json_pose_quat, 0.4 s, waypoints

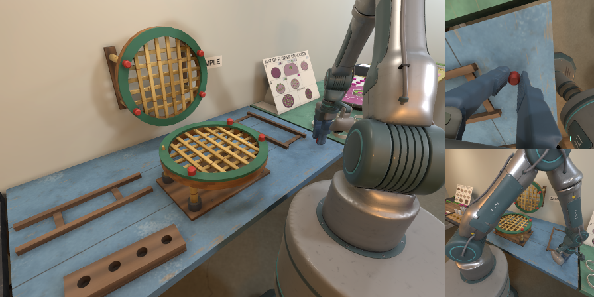R 374 -343 39, 0 1 -100, -93 38 1, 20. Base. Camera -91 427 516, 71 -45 -54, -53 -85 0
{"arm": {"position": [0.374, -0.343, 0.039], "rotation": [0.000, -0.557, 0.830, 0.004], "gripper": 0.020}, "base": [0.000, 0.000, 0.000]}

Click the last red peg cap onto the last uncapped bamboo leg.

{"arm": {"position": [0.401, -0.215, 0.129], "rotation": [0.000, -0.558, 0.830, 0.005], "gripper": 0.012}}
